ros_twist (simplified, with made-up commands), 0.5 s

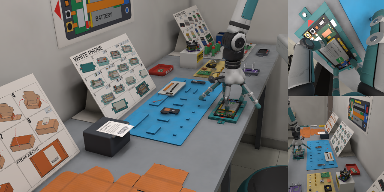R 381 166 34, 0 -1 -100, -33 -94 1, 89, tips 0 -52 147, 113 -37 129, 30 42 146, -31 43 146, -113 -37 129. Base. Camera 519 1361 576, 16 -90 -39, -99 -15 -6

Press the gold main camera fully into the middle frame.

twist: {linear: {x: 0.000, y: 0.003, z: 0.008}, angular: {x: 0.00, y: 0.00, z: 0.00}}
gripper: {position: 0.084}
thumb: {thumb_x: 0.000, thumb_y: 0.009, thumb_z: 0.000}
index: {index_x: 0.000, index_y: 0.000, index_z: 0.000}
middle: {middle_x: -0.005, middle_y: -0.005, middle_z: 0.000}
ring: {ring_x: 0.004, ring_y: -0.006, ring_z: 0.000}
little: {little_x: 0.000, little_y: 0.000, little_z: 0.000}
cmd_vel: {linear: {x: 0.000, y: 0.000}, angular: {z: 0.000}}
